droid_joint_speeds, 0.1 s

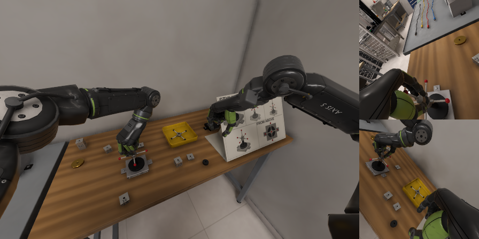R joints 109 73 -75 125 -84 81 -151, 388 -242 1079, 0 0 -100, 89 45 0, 20, tips 15 22 124, 15 72 126, 6 43 74, -10 40 66, -21 39 59. L joints 114 -4 -125 60 126 -111 173, 485 65 970, 0 0 -100, 54 -84 0, 10, tips 15 -34 124, 23 -58 125, 6 -59 125, -10 -43 56, -22 -42 51. Torso joints 355. Base. Camera 108 -26 1343, 80 -22 -56, -27 -96 0

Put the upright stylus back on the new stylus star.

[0.00, 0.00, 0.00, 0.00, 0.00, 0.00, 0.00, 0.79, 0.000, 0.000, 0.000, 0.000, 0.000, 0.000, 0.000, 0.000, 0.000, 0.000, 0.000, 0.000, 0.000, 0.000, 0.000, 0.06, -0.03, -0.15, 0.04, 0.12, 0.10, -0.04, 1.00, 0.000, 0.000, 0.000, 0.000, 0.000, 0.000, 0.000, 0.000, 0.000, 0.000, 0.000, 0.000, 0.000, 0.000, 0.000, -0.001, 0.000, 0.000, 0.00]
